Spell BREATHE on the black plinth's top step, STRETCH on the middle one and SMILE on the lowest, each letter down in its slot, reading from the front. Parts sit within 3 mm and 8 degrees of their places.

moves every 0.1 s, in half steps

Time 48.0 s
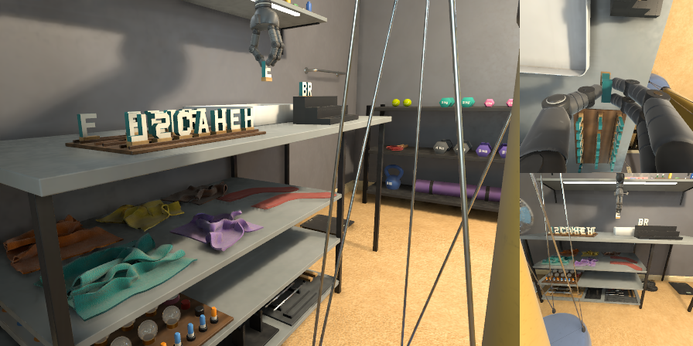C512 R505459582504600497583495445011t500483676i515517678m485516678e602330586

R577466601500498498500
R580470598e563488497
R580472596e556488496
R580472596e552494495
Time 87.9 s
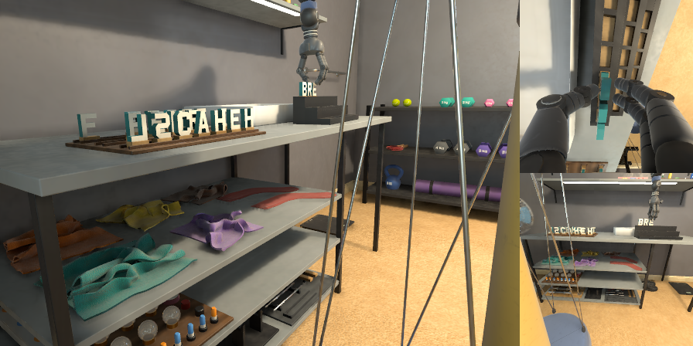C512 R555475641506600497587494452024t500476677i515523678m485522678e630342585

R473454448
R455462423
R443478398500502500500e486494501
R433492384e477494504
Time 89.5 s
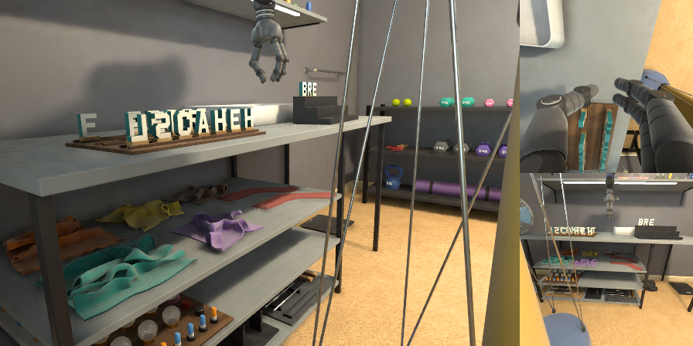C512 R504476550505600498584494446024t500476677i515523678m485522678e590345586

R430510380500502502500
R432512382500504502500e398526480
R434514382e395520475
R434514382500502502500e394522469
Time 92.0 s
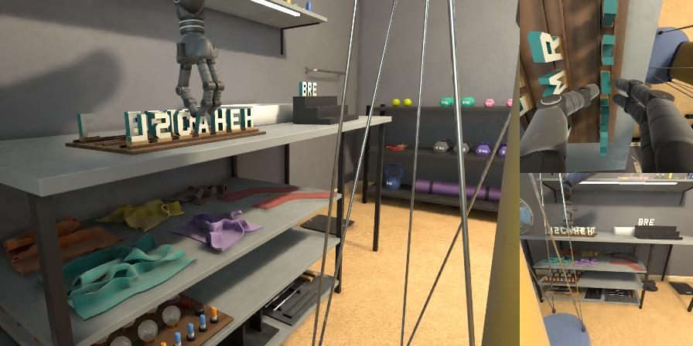C512 R460500472505600497580494440024t500476677i515523678m485522678e518372551

R502534498
R502534498
R500528498
R500520498
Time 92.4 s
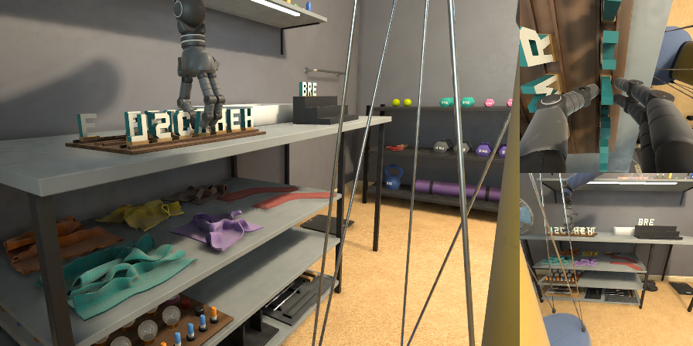C512 R460508472505600497580494440024t500476677i515523678m485522678e518377550

R500510498
hold
hold
hold
Rt500505500i500495500m500494500
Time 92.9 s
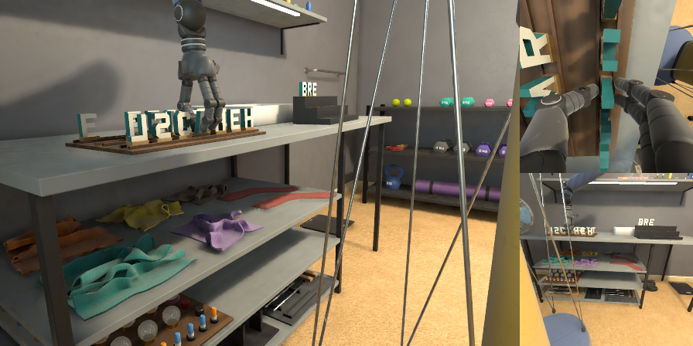C512 R460509472504600497580494440024t500476677i515523678m485522678e518378550

hold
Rt500505500i500495500m500494500
Rt500505500i500495500m500494500
Rt500502500i500495500m500494500
Rt500502499i500498499m500498499
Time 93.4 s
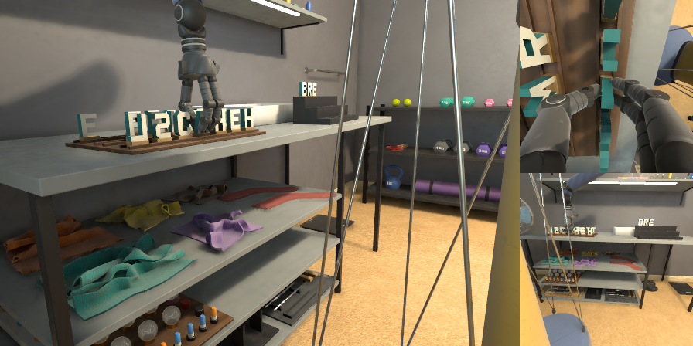C512 R460509472504600497580494440013t500481677i515517679m485516679e518378550

Rt500507497i500496498m500495497
Rt500512495i500493497m500492496
R501490496t500513495i500492497m500491496
R501476496i500491497
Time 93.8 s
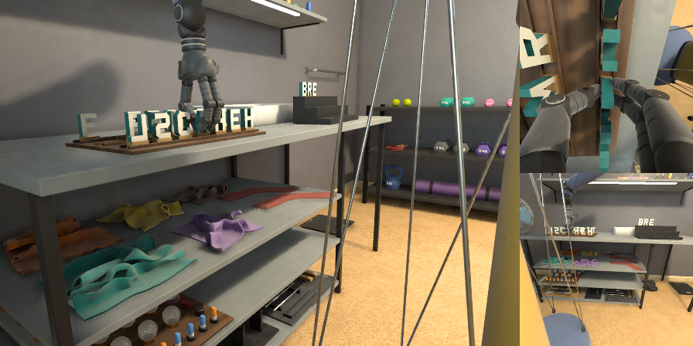C512 R460509472504600497580494440011t500482676i515516678m485515678e518378550

R500452500e500466510
R501424504e503448517
R508408514m500491497e515440527
R517408527e528436536
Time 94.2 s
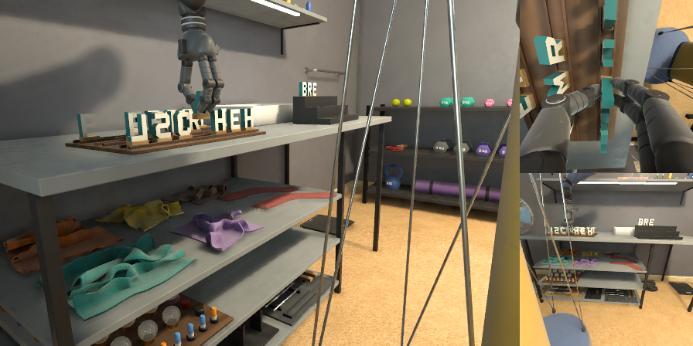C512 R460495473504600497580495440011t500482676i515516678m485515678e519368553

R530422550
R542444574
R554464593500498498500
R562476607
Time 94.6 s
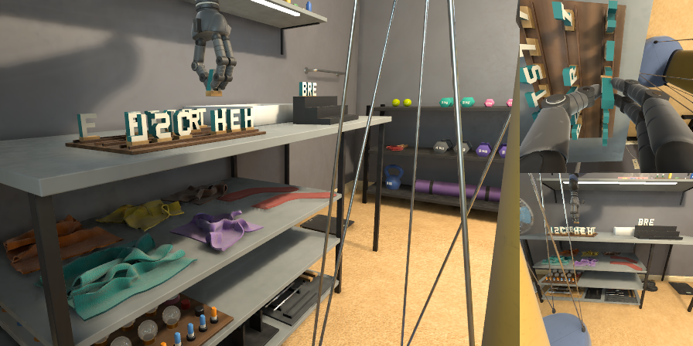C512 R469482489504600497581495441011t500482676i515516678m485515678e533357565

R565480611e611474561
R568482610e614474555
R566480607500498498500e615472549
R568478610e613474540
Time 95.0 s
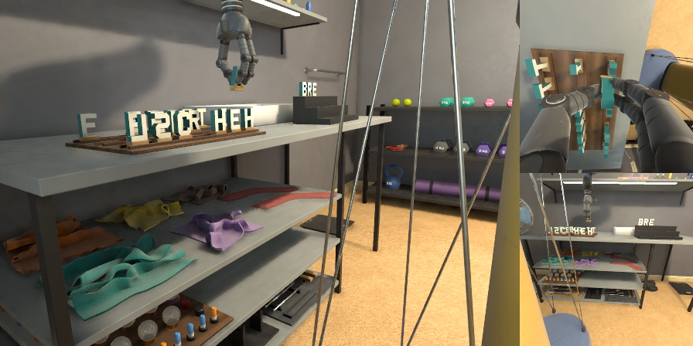C512 R483478514504600497581495442011t500482676i515516678m485515678e557351577

R567478612500498498500e614476535
R567476612
R570480610
R568478610502498500500
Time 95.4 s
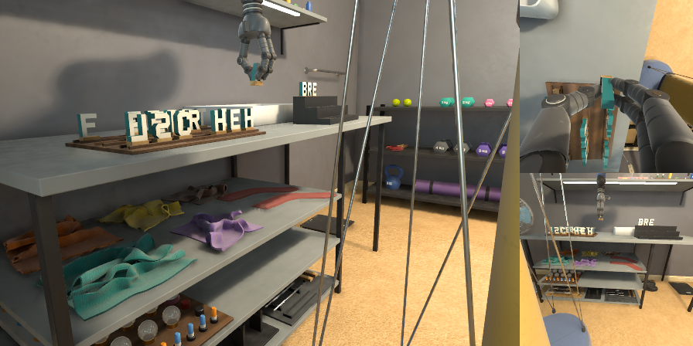C512 R495474536504600496582495443011t500482676i515516678m485515678e583346584

R568478610
R568478610500498498500e594474507
R568478610500498498500e591474504
R565478611e586486499
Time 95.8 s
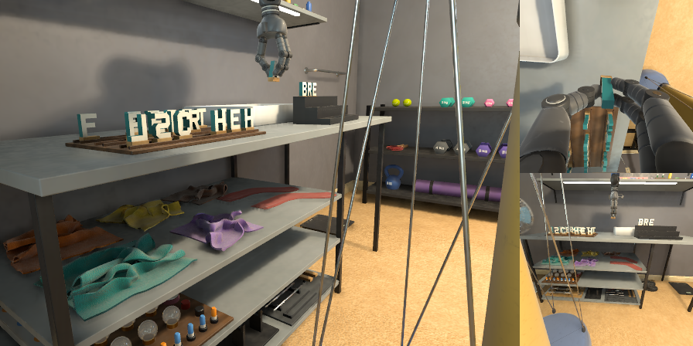C512 R511470564504600496583495444011t500482676i515516678m485515678e605342587

R568480610e582492496
R570480610502498498500e574490495
R568478610e568492494
R565482611502498500500e560496492
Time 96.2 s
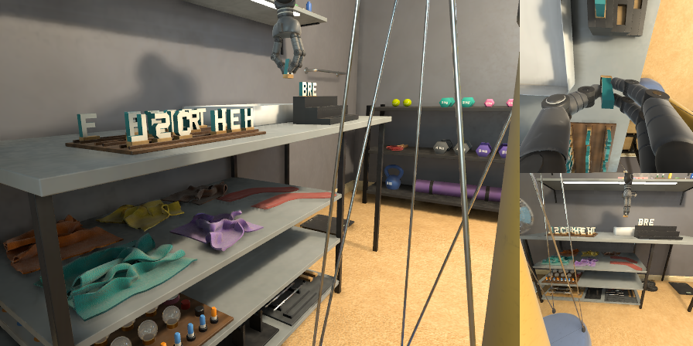C512 R526466589504600497583495445011t500482676i515516678m485515678e622339586

R567484612e548494492
R567482612
R567484612502498498500
R569488612
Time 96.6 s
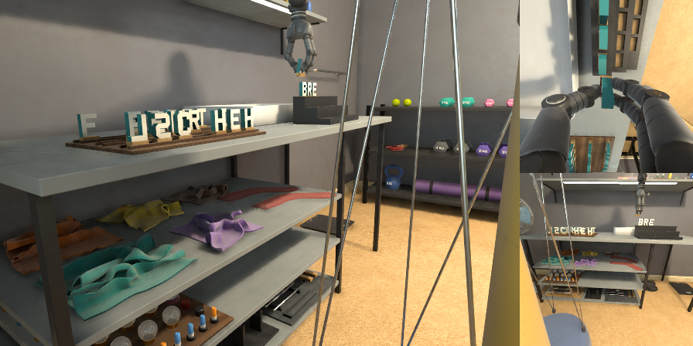C512 R540463614504600497584495446011t500482676i515516678m485515678e632338584

R566488609
R567492612e504500499
R566498609502498498500e489500502
R561506602e481506505
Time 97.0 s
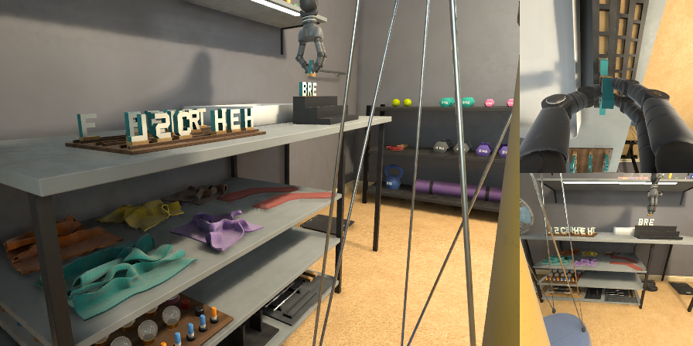C512 R554463639504600496584494447011t500482676i515516678m485515678e634338584

R550518584
R536534559
R519550530
R503562505
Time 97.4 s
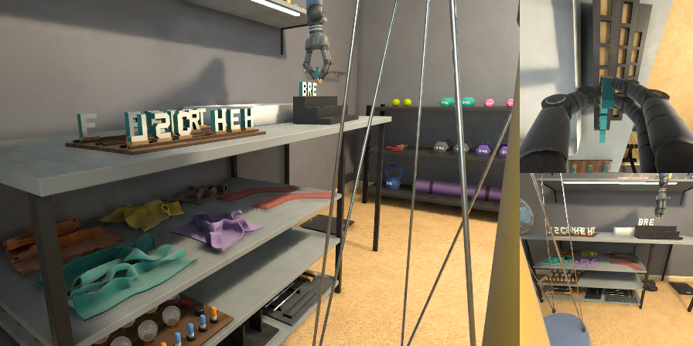C512 R562470654505600496585494447011t500482676i515516678m485515678e630342585

R497560491502498500500
R496544491
R497524493
R499508494
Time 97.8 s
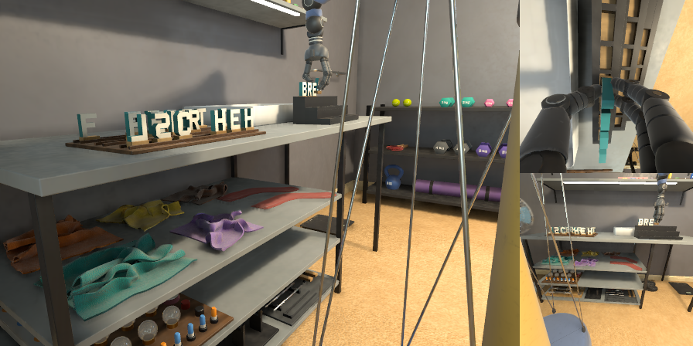C512 R562481653505600497585494448011t500482676i515516678m485515678e628346585

hold
hold
hold
hold
R501502496502496498500
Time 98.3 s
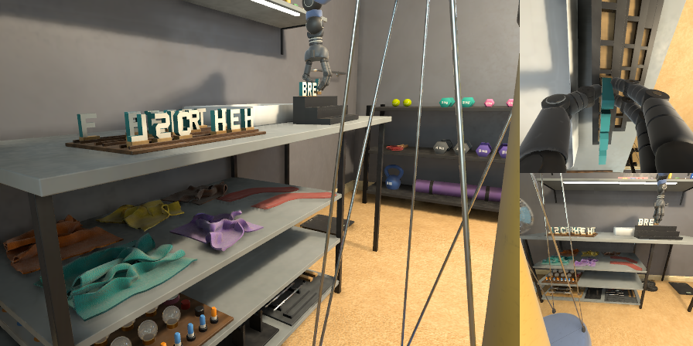C512 R562481653504600497585495448011t500482676i515516678m485515678e628347585

R501508496504494499500
R501510496
R501510496
R501512496
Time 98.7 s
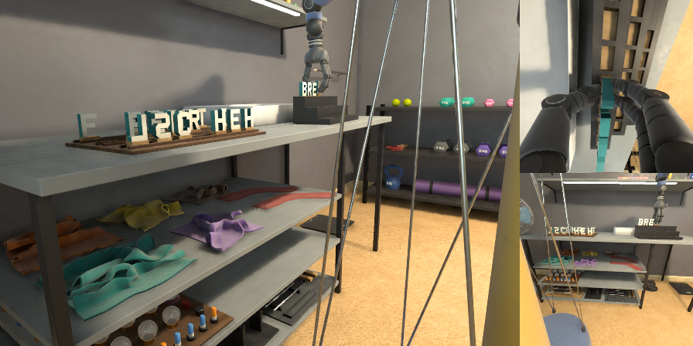C512 R562484653505600499586495450011t500482676i515516678m485515678e628348585

R501512496
hold
hold
hold
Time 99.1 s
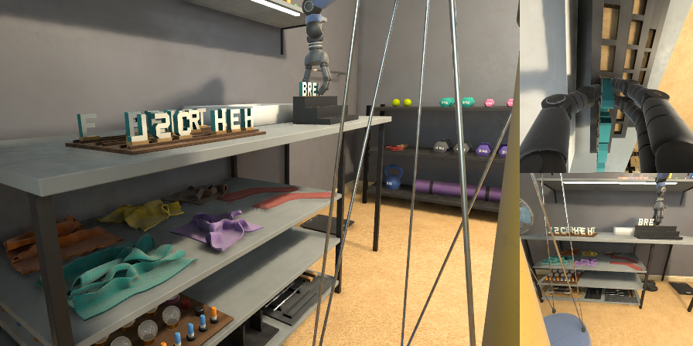C512 R562486653505600499586495450011t500482676i515516678m485515678e627349585

Rt500508497i500493497m500493497
Rt500503499i500498499m500498499
Rt500499500i500501500m500501500
Rt500498500i500502500m500502500
Rt500497500i500503500m500503500
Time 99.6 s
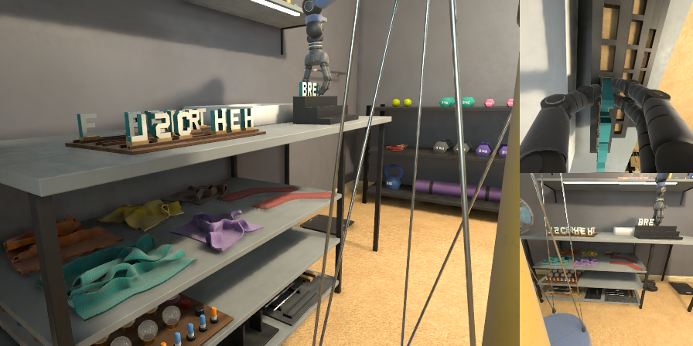C512 R562486653505600499586495450015t500480677i515518678m485517678e627349585

Rt500496500i500504500m500504500
Rt500496500i500504500m500505500
Rt500498500
hold
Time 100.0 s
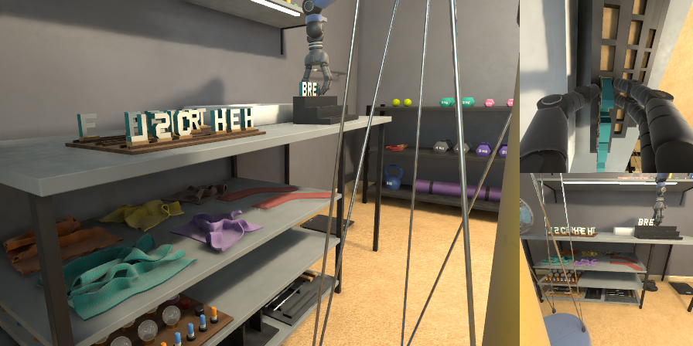C512 R562486653505600499586495450023t500476677i515522678m485522678e627349585

hold
hold
R500484498
R500466498
R499438496
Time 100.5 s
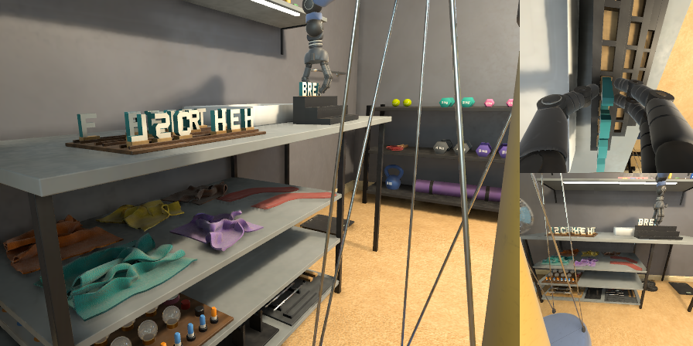C512 R562483653505600499586495450024t500476677i515522678m485523678e628347585

R501414494
R497400493
R494400489e500458498
R482422478
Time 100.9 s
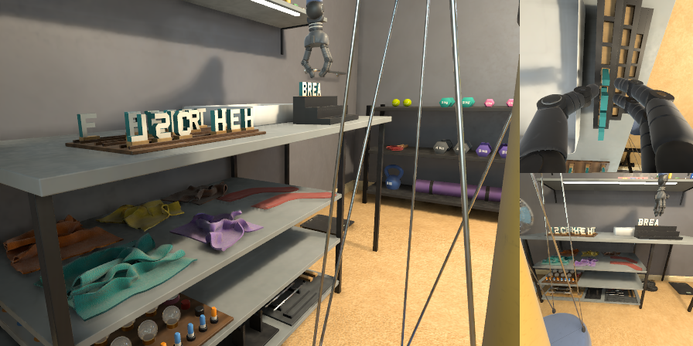C512 R561464652504600500586496450024t500476677i515522678m485523678e634339584

R469448468498502498500
R449474446
R428488426
R416498412498502500500
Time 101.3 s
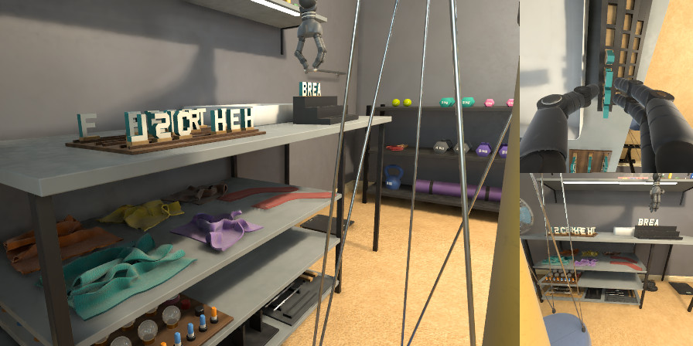C512 R551457641505600499586495449024t500476677i515522678m485523678e632336584

R409504407e456500508
R408508402500502500500e448500509
R409512405500502500500e444504508
R409516405498504502500
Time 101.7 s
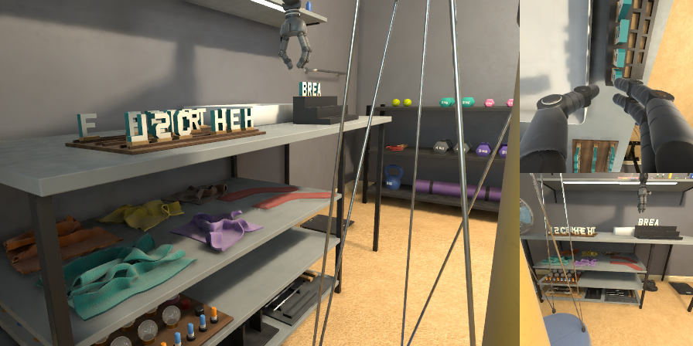C512 R532460621506600499585495447024t500476677i515522678m485523678e622335586

R407518406
R409522408498502502500
R411528409e420518504
R408532410500504502500e414520501
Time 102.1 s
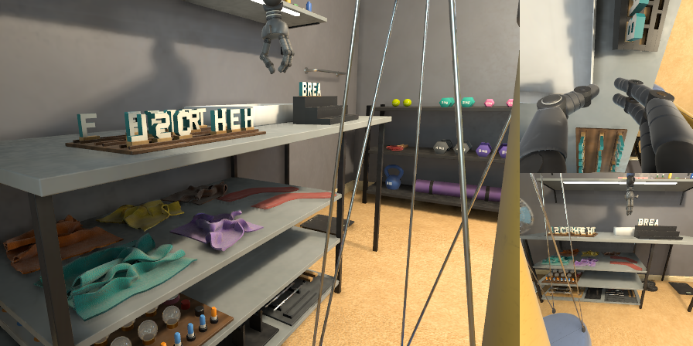C512 R514464604505600498584495446024t500476677i515522678m485523678e606339586

R410538413e415528499
R412544413e413534497
R412546415500502502500e410536492
R411548417500504502500e404540489
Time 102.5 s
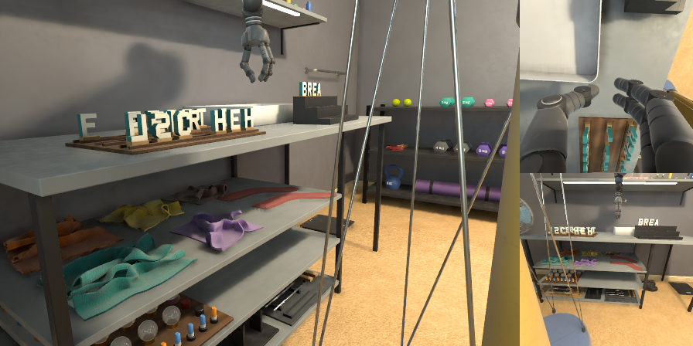C512 R493475583505600498583495444024t500476677i515522678m485523678e587344585

R411548417e406542483
R407540416500502502500e402540478
R410534415500502502500e403538475
R406522410500502502500e404532471
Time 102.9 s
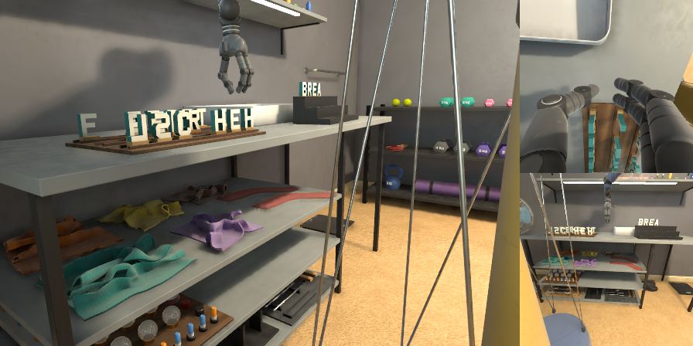C512 R473485565505600497582494442024t500476677i515522678m485523678e566352580

R406510410500502502500e400526466
R410502413e407522463
R417502420e412518460
R436516436
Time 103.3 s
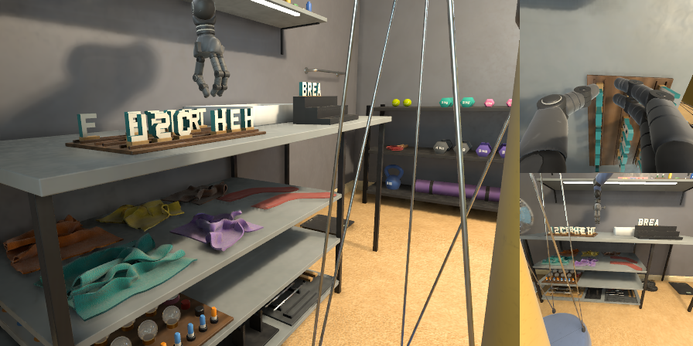C512 R454487546505600497581494442024t500476677i515522678m485523678e545356572

R455526455500502502500
R478530476
R492522490
R501512496
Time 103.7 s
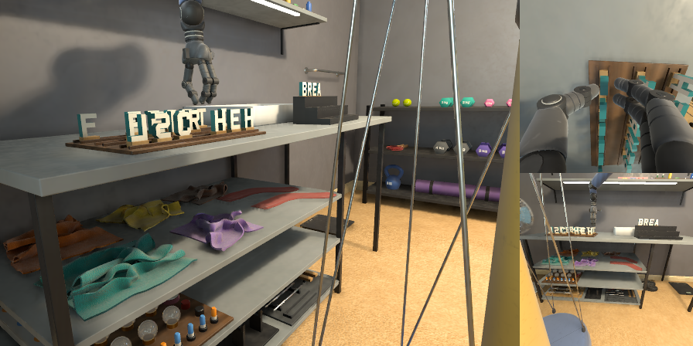C512 R448493540505600496580494441024t500476677i515522678m485523678e539360568

hold
hold
hold
R494502499
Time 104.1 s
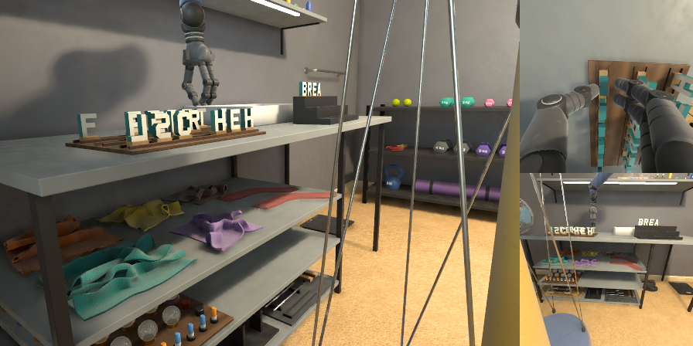C512 R448494540504600496581495441024t500476677i515522678m485523678e539361568

R492508499
R494516497
R498520498
R502520498
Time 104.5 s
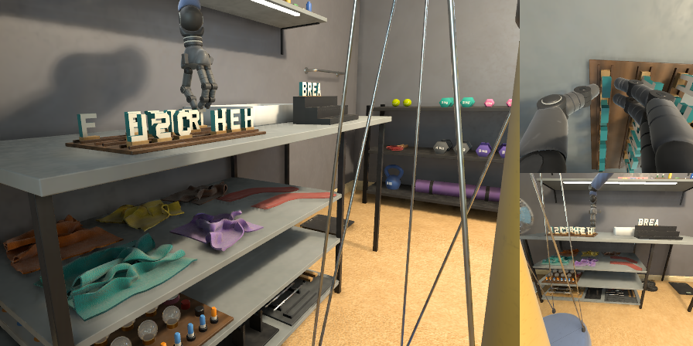C512 R446497540504600496581494441024t500476677i515522678m485523678e537363566

R503518496
R501510496
hold
hold
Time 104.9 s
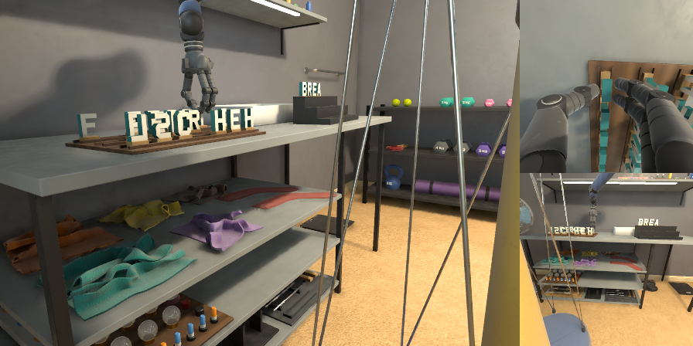C512 R447500540504600496581495441024t500476677i515522678m485523678e537365566

hold
Rt500505500i500495500m500494500
hold
Rt500505500i500495500m500494500
Rt500505500i500495500m500494500
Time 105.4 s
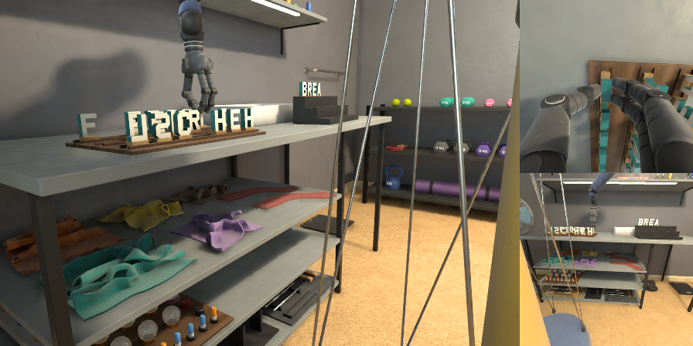C512 R447500540504600496581495441014t500481677i515518678m485517679e537365566

Rt500501500i500495500m500498500
Rt500503499i500498499m500497499
Rt500507496i500495497m500494497
Rt500512495i500493496m500491496
R502488498t500512495i500492497
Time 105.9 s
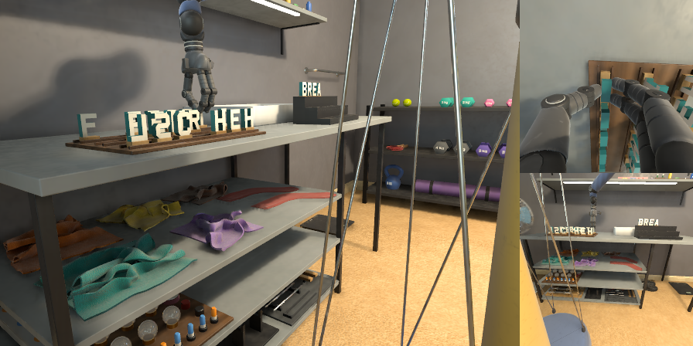C512 R447500540504600496581495441012t500482676i515516678m485516678e537365566

R506472501
R518452511
R539438529
R565434548i500492497
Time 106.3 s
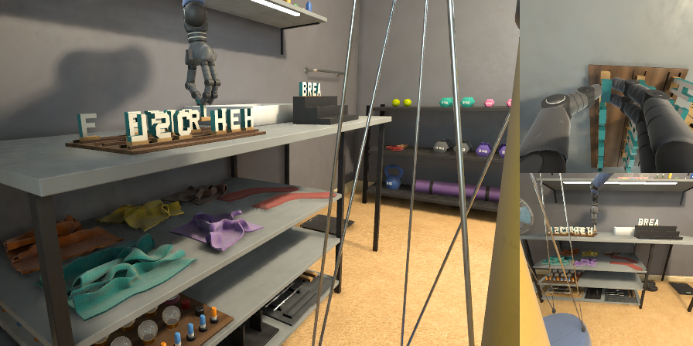C512 R451491544504600497581495441011t500482676i515516678m485516678e543359570

R584440564500498498500e582458541
R594450574e593460539
R596460578e595470535
R597466580e604474531
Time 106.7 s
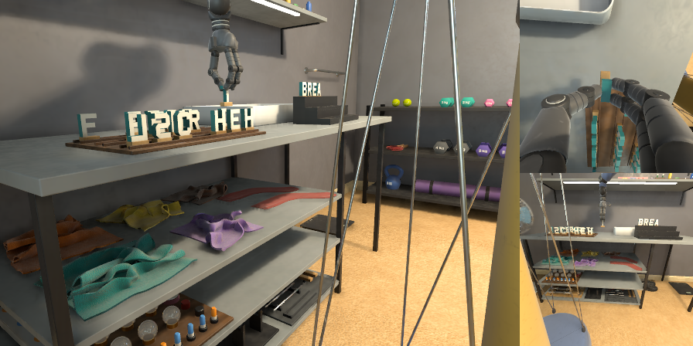C512 R470480560504600497581495442011t500482676i515516678m485516678e564350580

R600474579498498500500e599480528
R599474581
R599480583500498498500
R597480584
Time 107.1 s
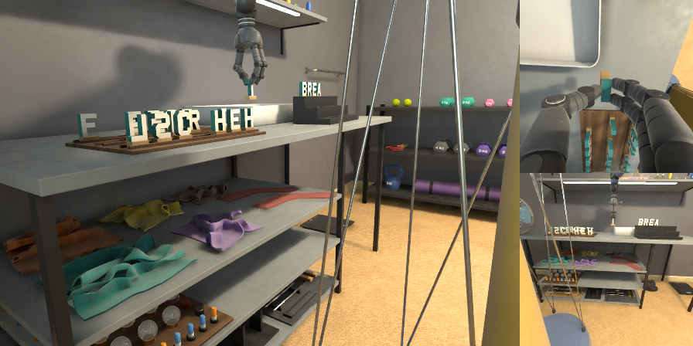C512 R491476578504600497582495443011t500482676i515516678m485516678e586346585

R592482588e582488509
R587480593500498498500e572484507
R578474599e560484503
R569466602500498500500e551486501
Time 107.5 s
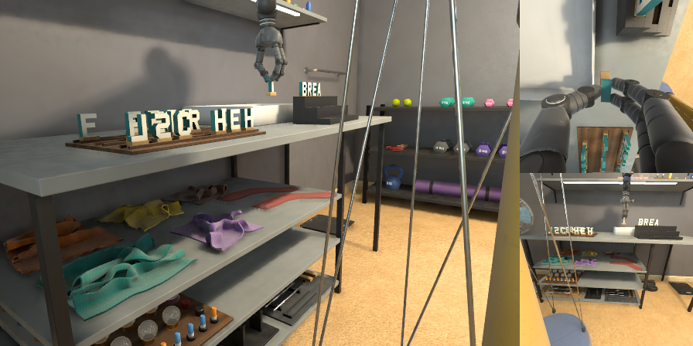C512 R509472600504600497583495444011t500482676i515516678m485516678e604342587

R567458603e543484498
R565452603502498498500e533480500
R566454599e525486498
R563446603
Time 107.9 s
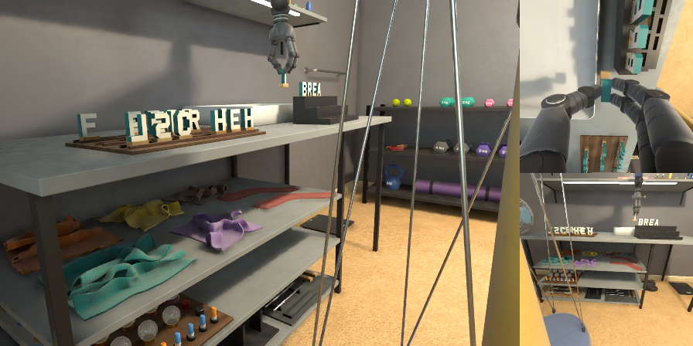C512 R523463623504600497583495445011t500482676i515516678m485516678e613337586

R568454599500498498500
R566450599
R570454600
R576460599502498498500e496490499
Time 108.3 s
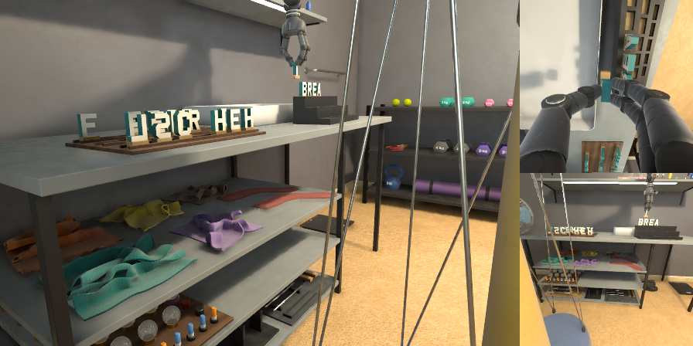C512 R537454646504600496584494446011t500482676i515516678m485516678e617335586

R581468594e488490500
R579480583
R574498566
R570526541502498498500
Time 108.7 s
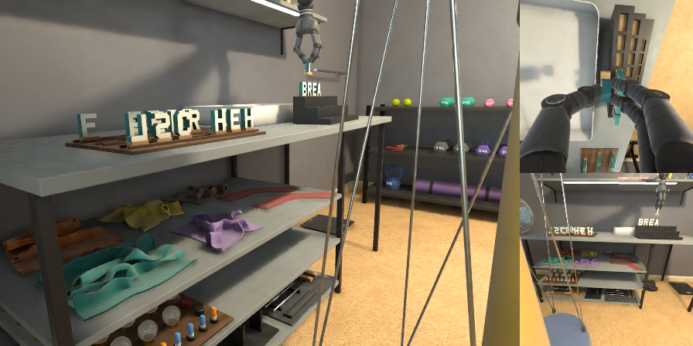C512 R554450665504600496584494447011t500482676i515516678m485516678e617333586

R566552518
R557568498
R544576479
R529568475
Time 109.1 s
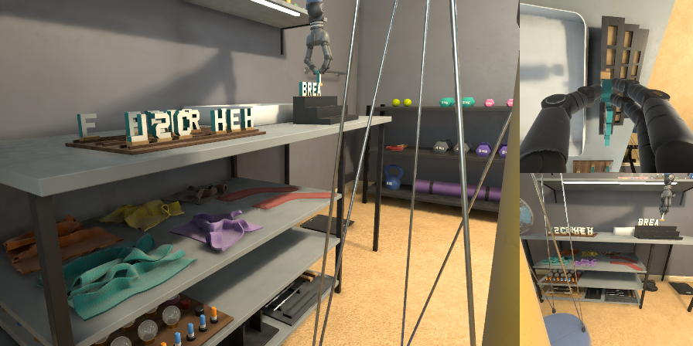C512 R566465667505600496585494447011t500482676i515516678m485516678e623340586

R516550478
R506526487
R501508492
hold
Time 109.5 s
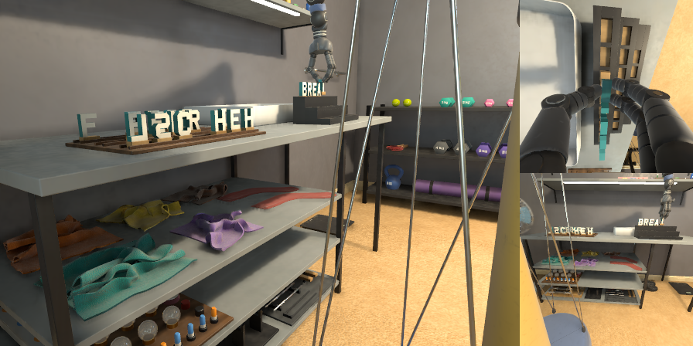C512 R568473664505600497585494447011t500482676i515516678m485516678e626344585

R501496496
hold
R503498496500498502500
R503500494500494502500
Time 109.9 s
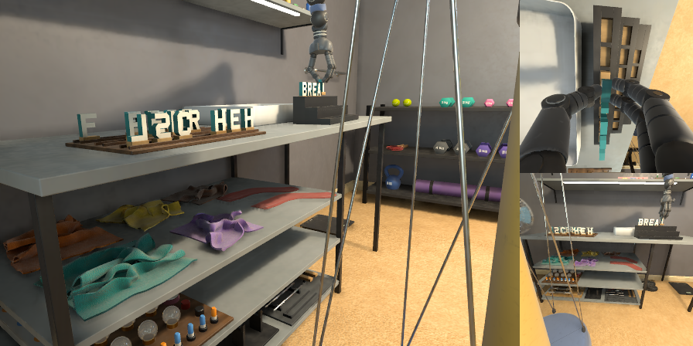C512 R569473664504600497585495448011t500482676i515516678m485516678e626344585

R503500494
R501500496
R499502496
R499506496
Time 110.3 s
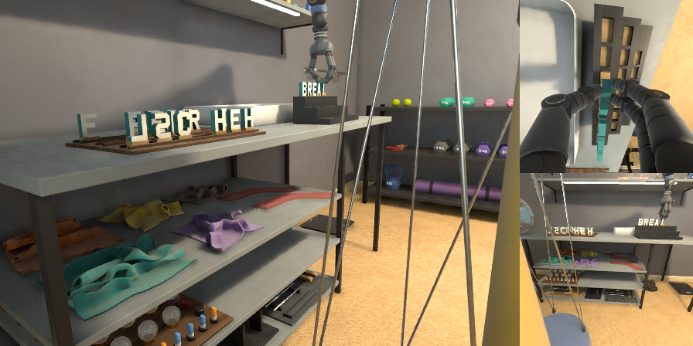C512 R569474664504600497586495450011t500482676i515516678m485516678e626344585

R501510496
R501512496
R501508496
hold
